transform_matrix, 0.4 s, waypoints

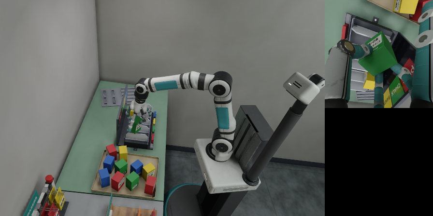R 516 -235 239, 7 -1 -100, 70 -71 6, 47, tips 0 -31 146, 100 -32 140, 18 26 147, -19 26 146, -94 -31 143. Base. Camera 654 774 1228, -21 -73 -65, -98 16 13
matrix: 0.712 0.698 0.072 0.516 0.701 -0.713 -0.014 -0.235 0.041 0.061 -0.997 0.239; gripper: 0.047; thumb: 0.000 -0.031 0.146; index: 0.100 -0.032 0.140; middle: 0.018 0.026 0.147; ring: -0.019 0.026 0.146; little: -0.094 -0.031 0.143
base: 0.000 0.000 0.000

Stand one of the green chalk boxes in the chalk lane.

matrix: 0.292 0.950 0.112 0.514 0.956 -0.290 -0.031 -0.333 0.004 0.116 -0.993 0.230; gripper: 0.032; thumb: 0.000 -0.022 0.143; middle: 0.014 0.018 0.144; ring: -0.015 0.020 0.144; little: -0.090 -0.030 0.145
